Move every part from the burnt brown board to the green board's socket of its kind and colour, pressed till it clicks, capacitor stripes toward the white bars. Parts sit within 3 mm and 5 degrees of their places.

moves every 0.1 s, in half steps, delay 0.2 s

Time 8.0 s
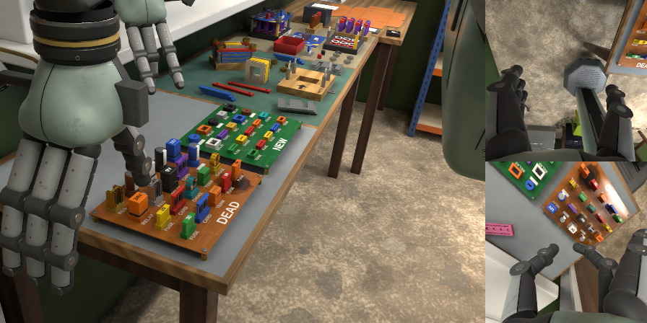C530 R460568434509600500551495414022t500479645i523601631m500519646r477601631e522473464 L469564335501600500535500594126t500576645i523426647m500426647r477426647e485472266

R474544419489444500500e460548436
R482540428490452501500e468542442
R488532439492460500500e477538450
R493522453493470501500e482526459
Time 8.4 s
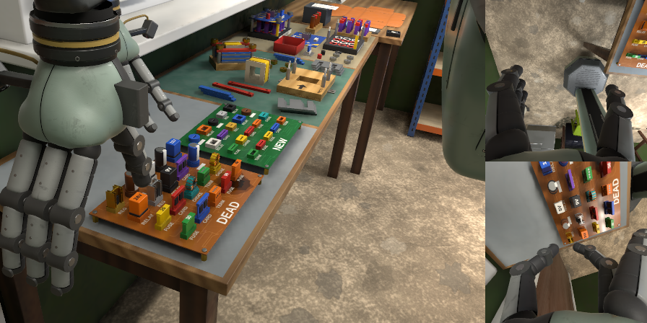C530 R453579416512599497583489445022t500479645i523601631m500519646r477601631e511483449 L469564335501600500535500594126t500576645i523426647m500426647r477426647e485472266

R498514469496480501500e489518472
R502506487
R503500497499498501500
hold
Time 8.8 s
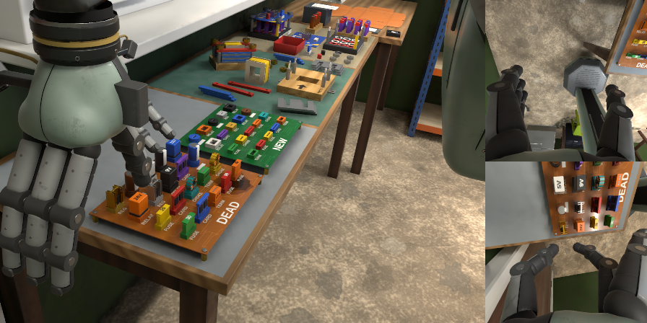C530 R451583407512599496592487463022t500479645i523601631m500519646r477601631e507488441 L469564335501600500535500594126t500576645i523426647m500426647r477426647e485472266

hold
hold
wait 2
R504500504
hold
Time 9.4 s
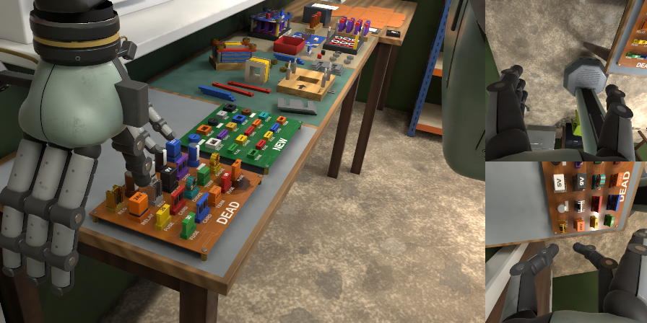C530 R451583407512599495592487463022t500479645i523601631m500519646r477601631e507488441 L469564335501600500535500594126t500576645i523426647m500426647r477426647e485472266

hold
hold
R510518499499500499500
R516542499
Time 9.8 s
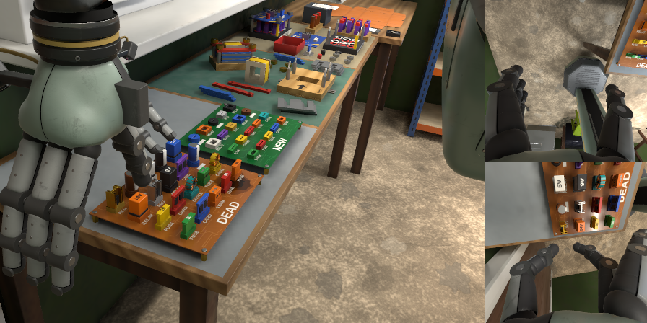C530 R451583407512599495592487463022t500479645i523601631m500519646r477601631e507488442 L469564335501600500535500594126t500576645i523426647m500426647r477426647e485472266

R514566500
R507580501
R503574500
R503558500
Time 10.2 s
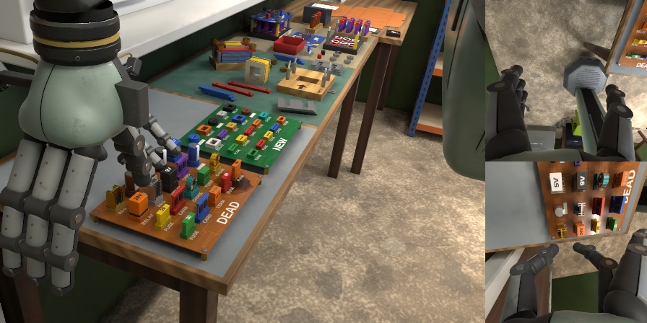C530 R453592407513599495592486463022t500479645i523601631m500519646r477601631e507493443 L469563335501600500535500594126t500576645i523426647m500426647r477426647e485472266

R504538501
R504524501
hold
hold
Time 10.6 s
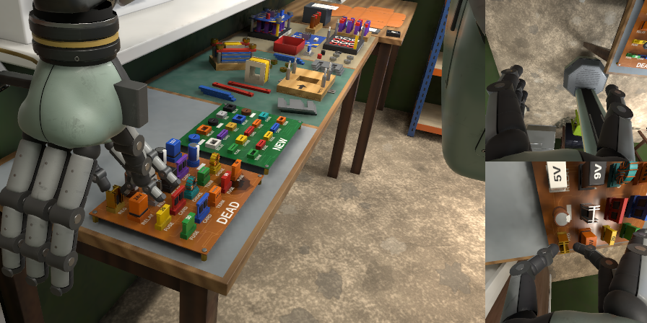C530 R453605406513599494592486463022t500479645i523601631m500519646r477601631e505502441 L469564335501600500535500594126t500576645i523426647m500426647r477426647e485472266

R503498500
hold
Rt500501500i500502498m500499500r500502498
R501498501501502501500t500505500m500496500
R499498501
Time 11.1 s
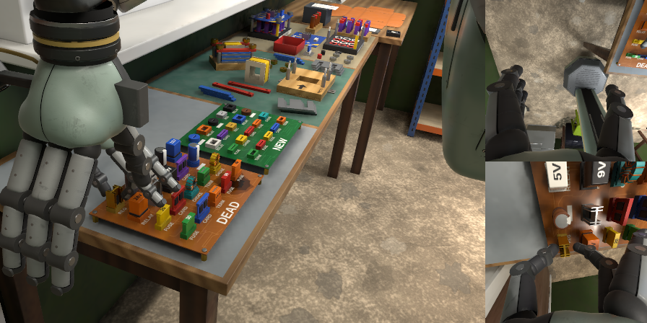C530 R453606407513599494592486463022t500479645i523601631m500519646r477601631e505503441 L469564335501600500535500594126t500576645i523426647m500426647r477426647e485472266

R500498500503502500500t500505500m500495500
Rt500499500m500495500
Rm500495500
Rt500507498i500502498m500492497r500502498
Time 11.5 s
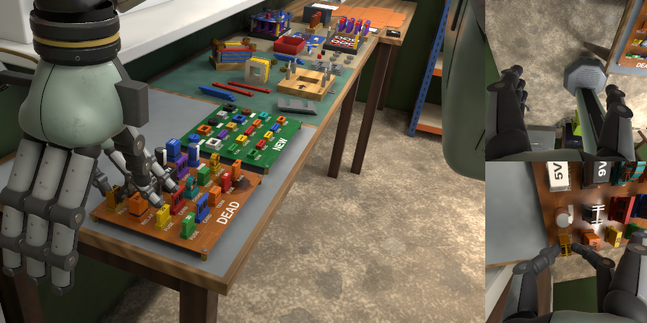C530 R452606406512599496591487461014t500483645i523600632m500515647r477600632e505503440 L469564335501600500535500594126t500576645i523426647m500426647r477426647e485472266

Rt500520491i500499500m500475486r500499500
Rt500531484i500497503m500462474r500497503
Rt500532482i500495504m500459470r500495504
Ri500495504m500458469r500495504
R504496501i500495504r500495504
